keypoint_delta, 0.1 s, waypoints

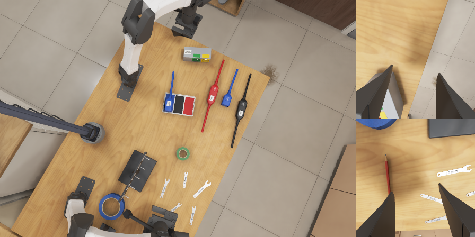R -114 931 -266, -9 100 4, 35 -1 94, 75. L -1 961 576, -6 100 -7, 42 9 90, 75. Camera 1916, 0 99 14, 100 0 0

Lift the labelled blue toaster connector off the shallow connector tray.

L500500500497499493503501507
